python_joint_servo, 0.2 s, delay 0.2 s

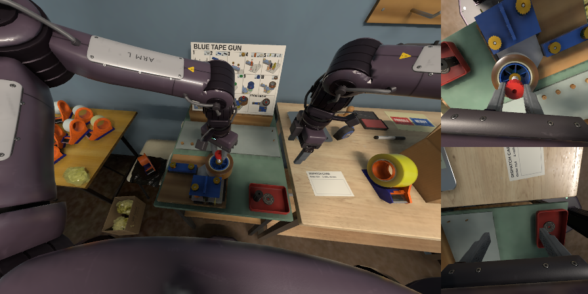R joints 133 43 -129 112 -72 25 63, 454 -217 1032, 0 0 -100, -100 0 0, 90. L joints 118 18 -114 107 -68 22 146, 433 41 995, 0 0 -100, 50 86 -1, 31. Torso joints 734. Base. Head 6 53. Camera 130 6 1437, 60 6 -80, 10 -100 0
right.servo_j([2.321, 0.747, -2.252, 1.958, -1.253, 0.439, 1.094])
right.gripper.move(0.090)
left.servo_j([2.064, 0.323, -1.990, 1.863, -1.191, 0.376, 2.557])
left.gripper.move(0.031)
torso.move(0.734)
base.move(0.000, 0.000, 0.000)
head.move(0.099, 0.918)

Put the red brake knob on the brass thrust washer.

left.servo_j([2.041, 0.322, -2.001, 1.865, -1.178, 0.348, 2.559])
left.gripper.move(0.022)
head.move(0.101, 0.918)
